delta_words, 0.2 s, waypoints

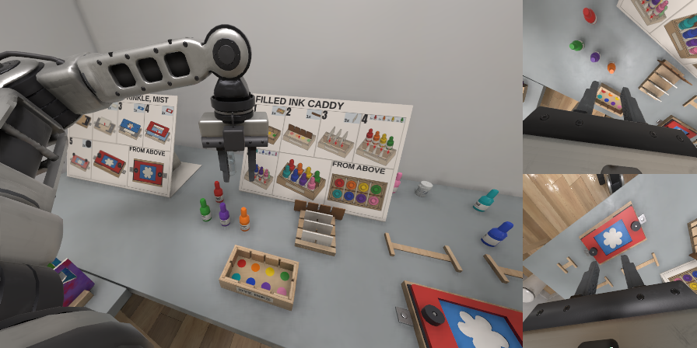R 359 223 93, 0 100 0, -82 0 57, 40. L -45 223 311, 0 100 0, 100 0 5, 40. Base. Head 29 35. Camera 395, 0 58 81, 100 0 0

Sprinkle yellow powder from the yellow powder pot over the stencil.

R right 0 tipaway 0 L right 0 tipaway 0 B500500541
